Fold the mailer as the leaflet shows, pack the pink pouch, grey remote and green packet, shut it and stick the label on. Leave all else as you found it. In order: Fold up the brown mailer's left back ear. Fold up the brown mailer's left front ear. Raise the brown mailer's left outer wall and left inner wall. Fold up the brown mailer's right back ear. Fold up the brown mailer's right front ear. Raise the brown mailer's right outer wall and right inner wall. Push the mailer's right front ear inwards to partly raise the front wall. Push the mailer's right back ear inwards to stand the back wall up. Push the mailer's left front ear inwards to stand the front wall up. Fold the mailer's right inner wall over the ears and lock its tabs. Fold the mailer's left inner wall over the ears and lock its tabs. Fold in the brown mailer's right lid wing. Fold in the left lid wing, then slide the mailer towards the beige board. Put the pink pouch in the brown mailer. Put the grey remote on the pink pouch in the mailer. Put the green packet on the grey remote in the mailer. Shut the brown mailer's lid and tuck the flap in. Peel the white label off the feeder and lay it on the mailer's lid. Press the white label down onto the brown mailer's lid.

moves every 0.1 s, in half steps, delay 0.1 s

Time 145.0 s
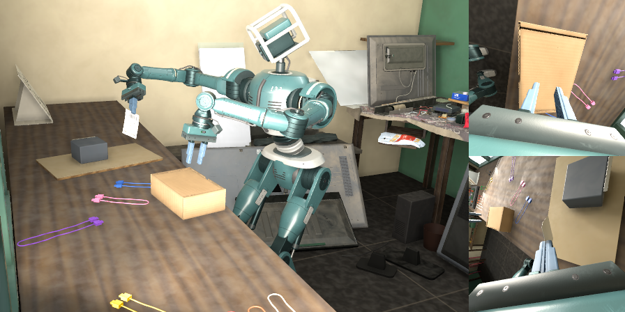C518 R395635785503574433420543543000e454605863 L471644656483598491413481455026e554606655

R534502445503464553500 L494504399498488501500
R535502447503464553500 L497504438498492501500
R533500446504462554500 L499500480
R534500445504462554500
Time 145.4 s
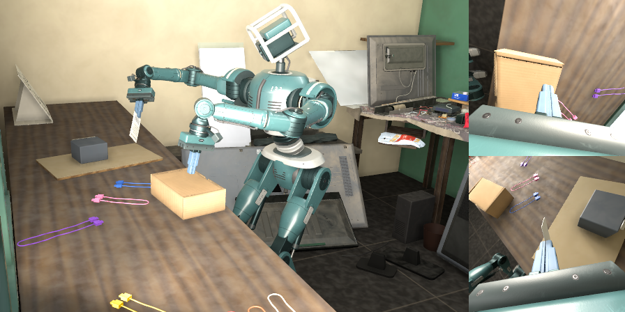C518 R402635773492576435402505518000e455605864 L470645636483598490417480447000e552606656

R534500445505464552500
R534498445505464552500
R533498444503462553500
R533500444503462553500 L500500500
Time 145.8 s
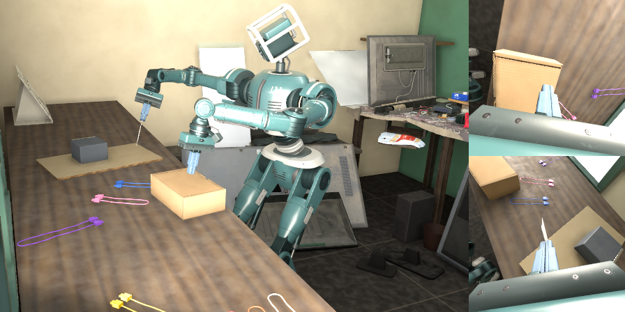C518 R409635761480573435407466490000e454605862 L470645636482598489418479447000e553606656

R534500445505464552500
R536498444503464553500
R536496444503464553500
R536498444505462552500
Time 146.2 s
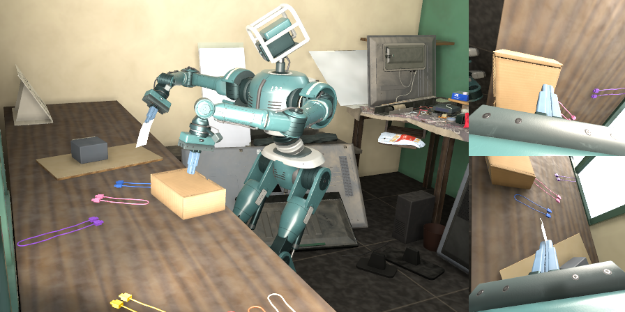C518 R416634749471566431433434465000e450605859 L470645636482598489418479447000e553606656

R535498443505462552500
R536498444509464550500
R537500446517464548500
R537502446526464545500
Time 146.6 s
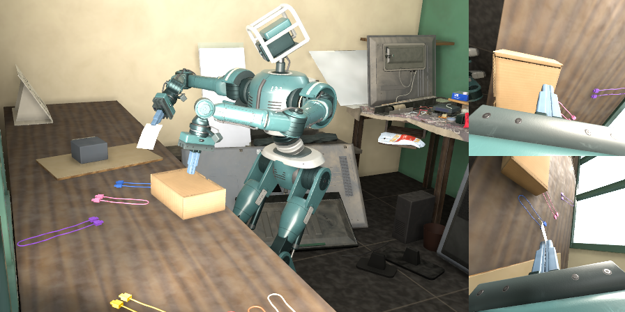C518 R423634736467558426475419447000e444607851 L470645636482598489418479447000e553606656

R535502447533466544500
R533502448535468545500
R534504450535468545500e465468410 Le499500498
R534504450534468543500
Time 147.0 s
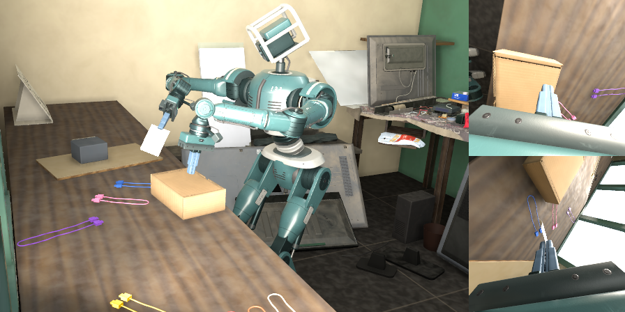C518 R431635724465564431516432428000e435607835 L470645636482598489418479447000e553606656

R533502451535468545500
R534504450537468544500
R533502448536466542500
R533502448534466543500
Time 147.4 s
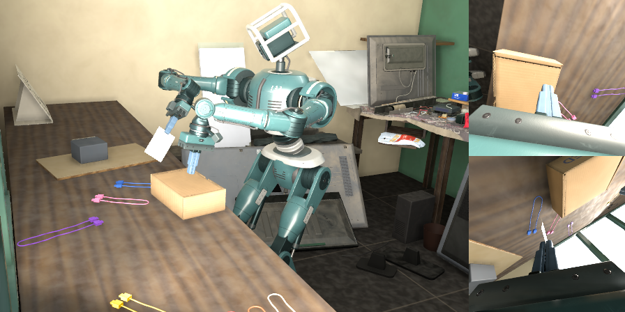C518 R439635713459570441552464422000e430600813 L470645636482598489418479447000e553606656

R533502448534468543500e511462401
R533500448534468543500
R533500448536466542500
R533500448536466542500
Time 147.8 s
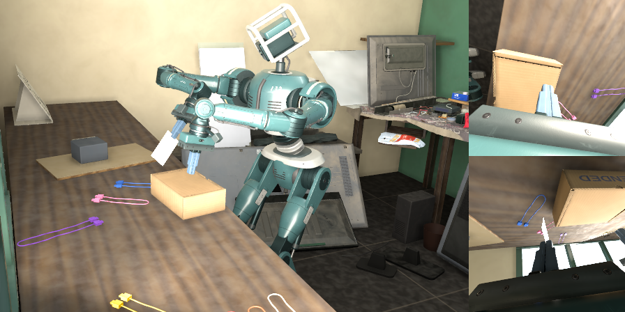C518 R446635701451571449575505434000e432593792 L470645636482598489418479447000e553606656

R533500446535468545500
R533498446535468545500
R533500446534466543500
R533498446536466542500
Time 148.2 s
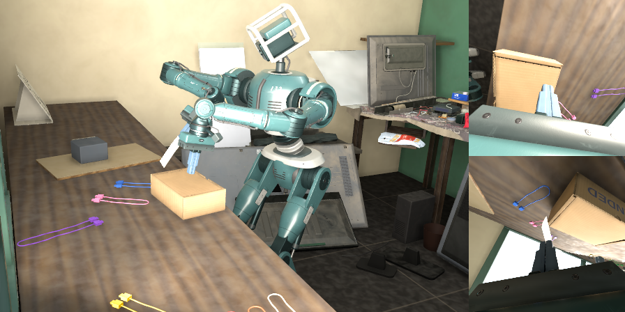C518 R453635690441567455580545461000e440586772 L470645636482598489418479447000e553606656

R534498445536466542500
R534498445534468543500
R534498445534466543500
R533498444536466542500
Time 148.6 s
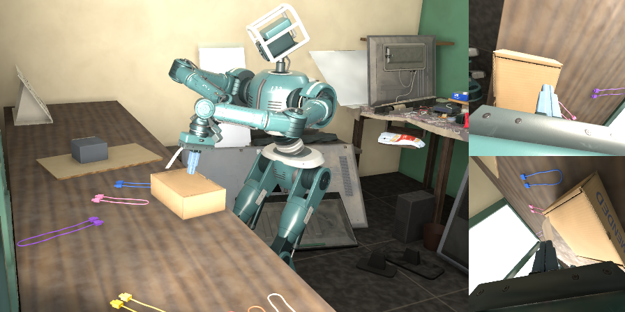C518 R460635678432559456567574496000e452581757 L470645636482598489418479447000e553606656

R533498446532468539500
R521498466520480525500
R508498489
hold
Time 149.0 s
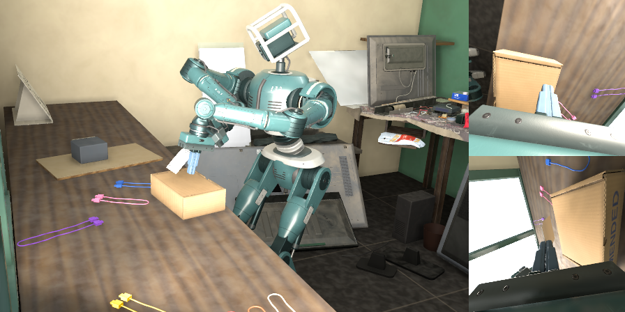C518 R467634667427550454543586527000e464579748 L470645636482598489418479447000e553606656

R501502502500500500500
R500502500
R500506500
R501526502
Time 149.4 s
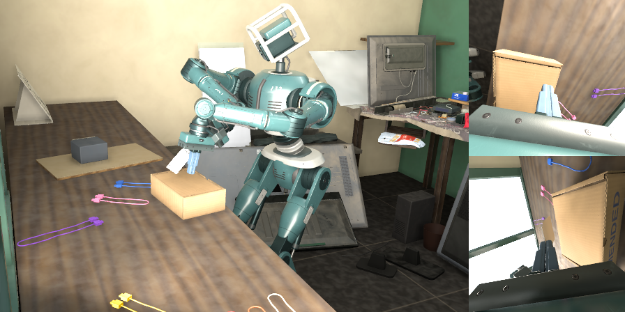C518 R467634667427550454542587527000e464579748 L470645636482598489418479447000e553606656

R502552504
R504562503
R507560505
R510552506
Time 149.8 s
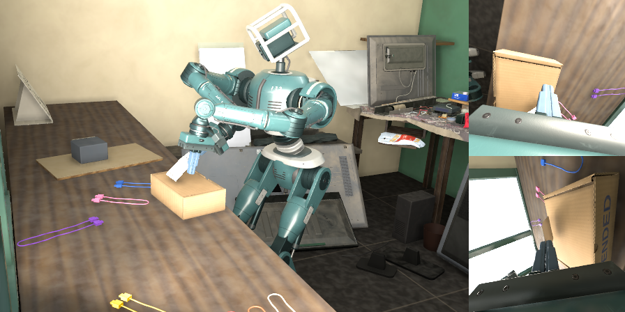C518 R467643668427550454542587527000e464584745 L470645636482598489418479447000e553606656

R511546508 L496502505
R514544509 L477512528
R514542509 L456524553
R508526507499500498500 L445530566
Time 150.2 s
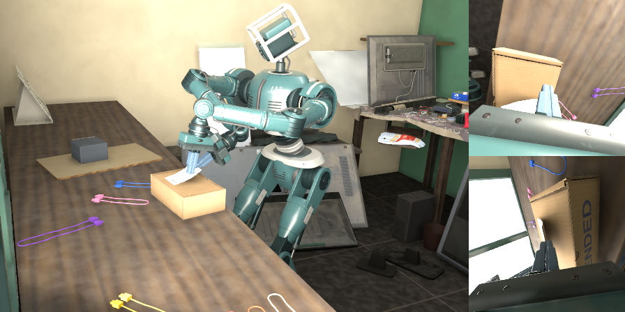C518 R469654669427550454542587527000e465590743 L468646639482598489418479447000e551606657

L445530566
L452538559
L464548547
L480548526
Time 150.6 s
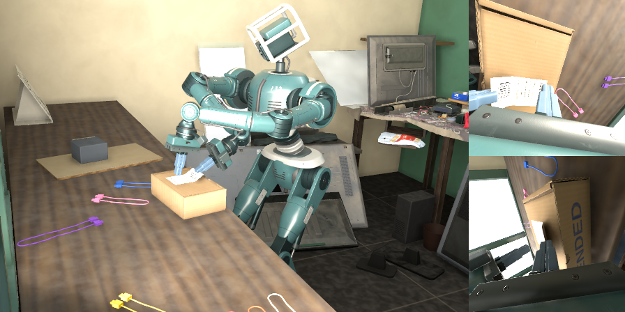C518 R471657670427550454542587527000e466592742 L457653652483598489418479447000e541609663

L492536511
L497520504
hold
hold
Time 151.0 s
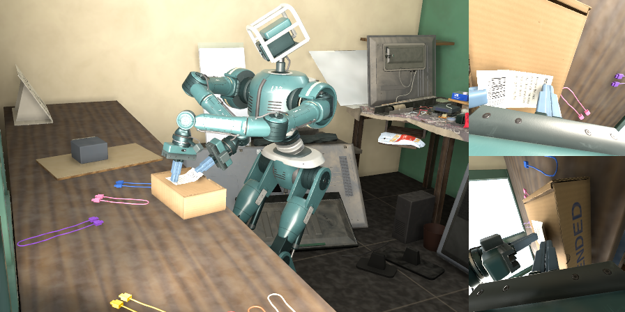C518 R471657670427550454542587527000e466592742 L454660656483598488418479447000e539612665

hold
hold
R500500500500500500514
hold
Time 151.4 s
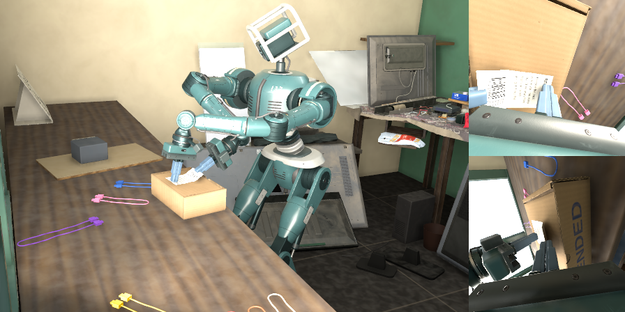C518 R471657670427550453542587527000e466592742 L454660656483598488418479447000e539612665

hold
R500500500
R511498508
R528492523
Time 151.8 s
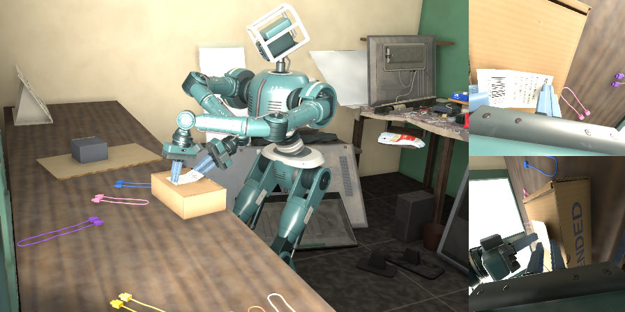C518 R470657670427550453542587527014e466592742 L454660656483598488418479447000e539612665

R524484549
R497480574e474464528
R471476590e457456546
R462474595e448462555
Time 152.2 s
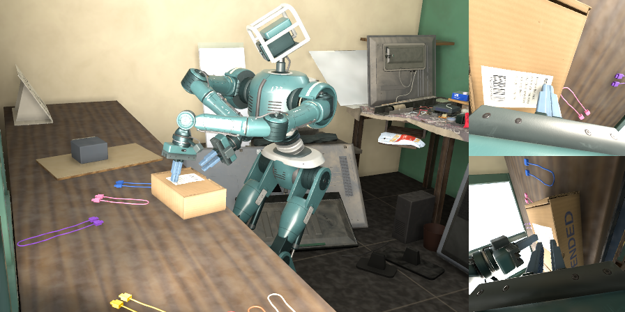C518 R474654680427550453542587527014e464588745 L454660656483598488418479447000e539612665

R461472596 L498500501
R459472597 L498488501
R467480574 L516482512
R483490536 L546486530
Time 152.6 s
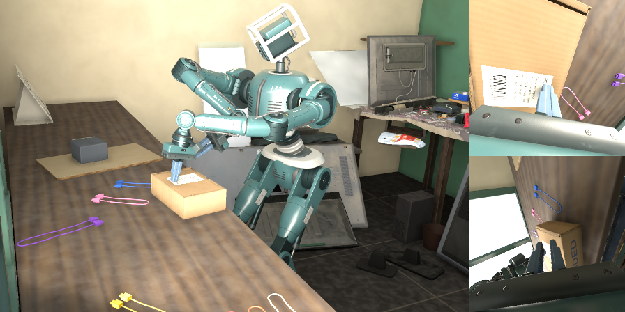C518 R467648700427550453542587527014e453580758 L454659656483598489418479447000e539612665

R496498509 L570498542
L575502546
L558510537502500499500
L528524519
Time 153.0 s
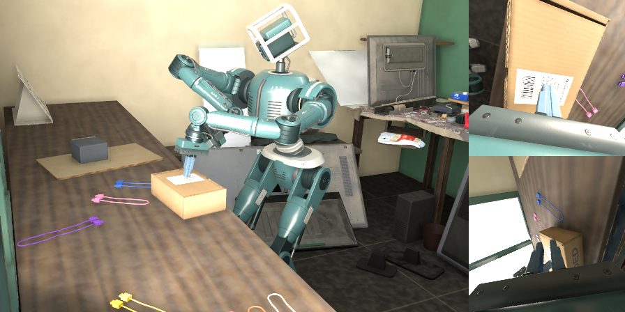C518 R465647705427550453542587527014e450578761 L466658664482598488418478447000e550613658

L507528505
L500516500
L500502500
L500488500
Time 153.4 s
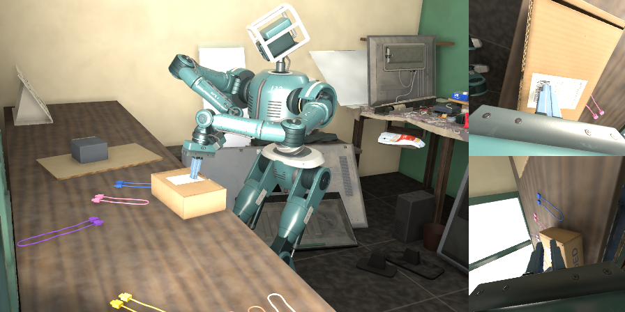C518 R465647705427550453542587527014e451578761 L470661666482598488418478447000e553615656

L483480489
L452482469
L448500467
L472520481
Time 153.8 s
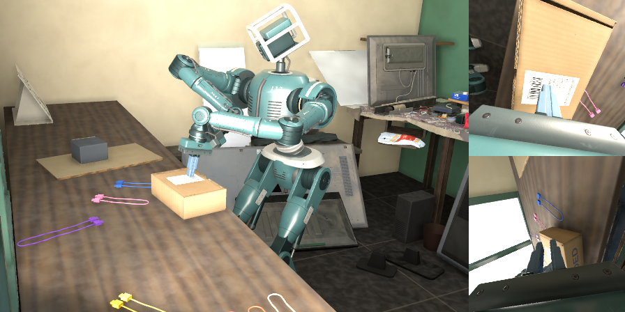C518 R465647705427550453542587527014e451578761 L465658663483598489418479447000e549613658

L493526495
hold
L500502500
L500488500
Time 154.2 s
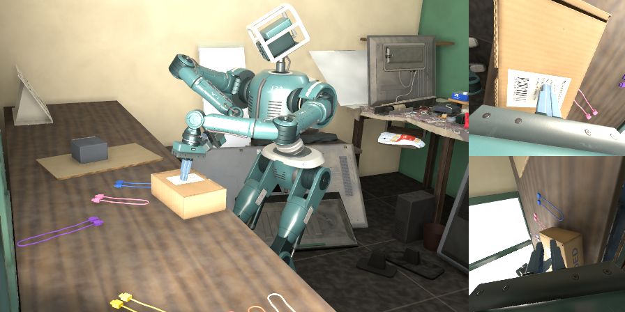C518 R465647705427550453542587527014e451578761 L461660661482598489418479447000e546614660

L482480487
L451482467
L444500464
L469520480
